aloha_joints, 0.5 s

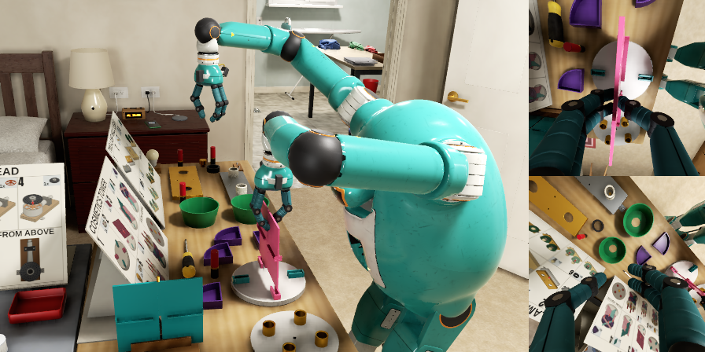R joints 132 90 -102 92 -65 98 73, 449 -387 1141, 0 1 -100, -70 72 1, 29, tips 0 -23 145, 12 23 146, -12 23 146. L joints 110 41 -79 117 -83 83 -79, 356 3 980, 6 0 -100, -100 -4 -6, 0, tips 0 7 145, 12 -7 146, -12 -7 146. Torso joints 462. Base. Camera 628 1048 1524, -22 -90 -37, -97 23 3
[1.926, 0.713, -1.378, 2.034, -1.451, 1.454, -1.371, 0.00, 0.000, 0.007, 0.145, 0.012, -0.007, 0.146, -0.012, -0.007, 0.146, 2.306, 1.572, -1.788, 1.610, -1.134, 1.707, 1.267, 0.23, 0.000, -0.023, 0.145, 0.012, 0.023, 0.146, -0.012, 0.023, 0.146, 0.462, 0.000, 0.000, 0.000]

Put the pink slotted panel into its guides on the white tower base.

[1.922, 0.689, -1.381, 2.040, -1.464, 1.448, -1.379, 0.00, 0.000, -0.019, 0.128, 0.012, 0.014, 0.135, -0.012, 0.014, 0.135, 2.307, 1.573, -1.787, 1.611, -1.134, 1.707, 1.266, 0.24, 0.000, -0.024, 0.145, 0.012, 0.023, 0.147, -0.012, 0.023, 0.147, 0.462, 0.000, 0.000, 0.000]
